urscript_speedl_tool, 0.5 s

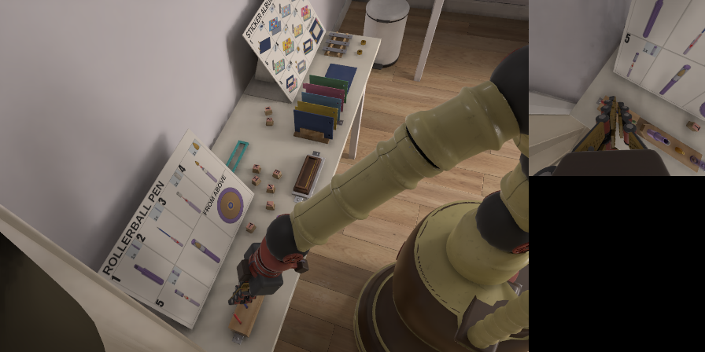R -155 860 253, -46 88 -10, -20 0 98, 2. Camera 997, -9 83 56, 99 11 0

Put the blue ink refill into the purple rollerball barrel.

speedl(in_tool([-0.001, 0.001, -0.004, 0.00, 0.00, 0.00]), a=5)
rq_move(255)
